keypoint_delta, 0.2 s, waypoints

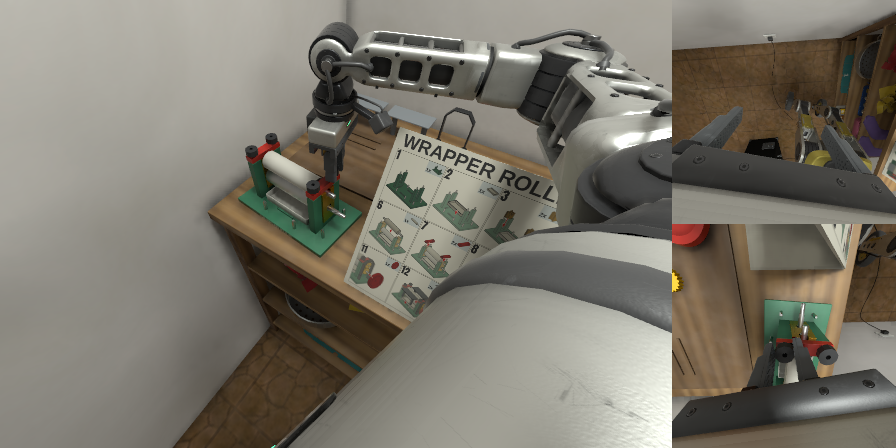R -3 376 438, -1 100 0, -37 0 -93, 25. L -379 194 -103, 0 100 0, 77 0 64, 110. Base. Head -40 51. Camera 1342, 0 78 63, 100 0 0

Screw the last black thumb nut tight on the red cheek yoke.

R508500503498500494502500502 L500500499501500500501500500 B500500500
